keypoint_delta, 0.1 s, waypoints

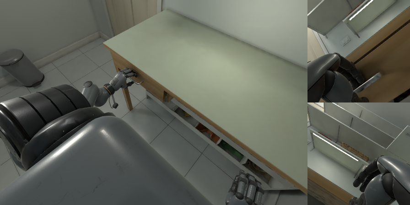R 294 530 41, 51 23 83, 12 -97 20, 21, tips 17 28 124, 25 66 125, 6 66 124, -14 65 121. L -118 599 544, 57 57 60, -38 82 -42, 29, tips 17 -24 123, 26 -69 124, 6 -70 124, -15 -70 121. Base. Head 43 57. Camera 1313, 0 84 54, 100 0 0

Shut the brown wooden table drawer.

R500501500501493501500502499t500500500i500500500m500500500r500500500 L488486487498505498502498502t500500500i500500500m500499501r500500500 B500500500 E500500
